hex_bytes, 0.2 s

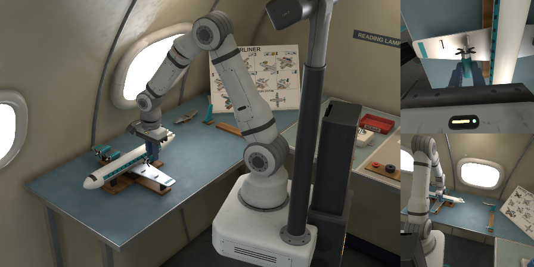R -171 970 1562, 0 100 1, -77 0 64, 18. Base. Camera 1080, 0 49 87, 100 0 0

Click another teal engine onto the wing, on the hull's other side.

96182187D800800800E91800800800
